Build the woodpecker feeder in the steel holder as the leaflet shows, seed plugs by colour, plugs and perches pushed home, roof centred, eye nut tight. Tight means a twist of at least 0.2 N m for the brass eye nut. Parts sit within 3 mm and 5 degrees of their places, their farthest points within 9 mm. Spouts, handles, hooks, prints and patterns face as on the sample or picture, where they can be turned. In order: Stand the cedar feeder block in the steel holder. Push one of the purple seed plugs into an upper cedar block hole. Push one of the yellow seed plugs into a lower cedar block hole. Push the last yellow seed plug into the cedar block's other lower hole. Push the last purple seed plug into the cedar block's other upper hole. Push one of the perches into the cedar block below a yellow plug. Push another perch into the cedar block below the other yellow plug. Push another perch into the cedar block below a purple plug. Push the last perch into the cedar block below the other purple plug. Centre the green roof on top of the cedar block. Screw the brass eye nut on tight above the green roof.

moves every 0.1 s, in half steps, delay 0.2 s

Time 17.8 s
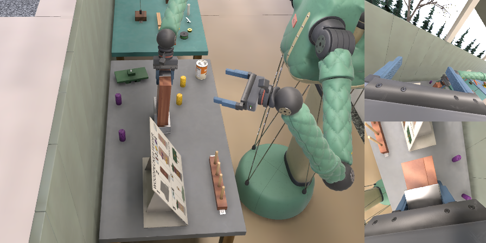C546 R494807608498596471400496492054e531726742 L541709495408507538536478591110e666806480

R497502508496500499500e499514502
R497502508496500499500e499516502
R499502508496500499500e499514502
R499502508e501512504
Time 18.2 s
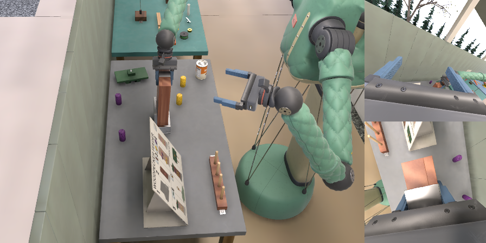C546 R493809609499595470400496492054e531728743 L541709495408507538536478591110e666806481

R499500508496500499500e501512504
R499502508496500499500e501514504
R499502508496500499500e499514497
R499502508496500499500e499514497
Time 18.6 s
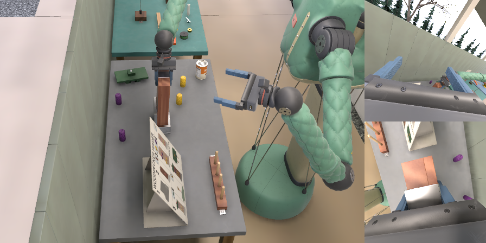C546 R492811610500595468400497492054e531730745 L541709495408507538536478591110e666806481

R499502508e499514497
R501500509496500499500e499514502
R500502511e499516502
R499502510e499512497
